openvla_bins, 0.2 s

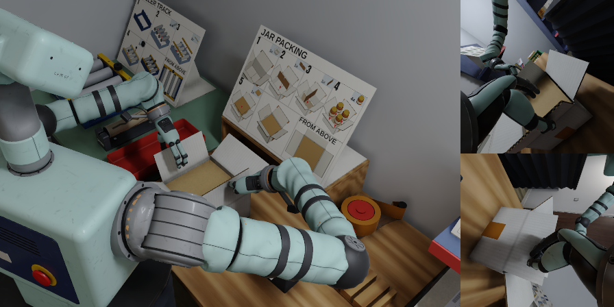R 33 85 1259, -11 5 99, -99 11 -12, 3, tips 13 31 105, 17 48 105, 4 46 105. L -156 14 1327, 9 80 60, -63 -42 65, 58, tips 13 -3 104, 18 -73 105, 4 -74 105. Base. Camera 1084, 0 -74 -68

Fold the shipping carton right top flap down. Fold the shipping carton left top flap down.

114 120 143 128 128 128 13 128 128 128 128 128 128 128 128 128 142 138 114 130 128 131 174 128 127 129 128 128 128 128 128 128 128 128 128
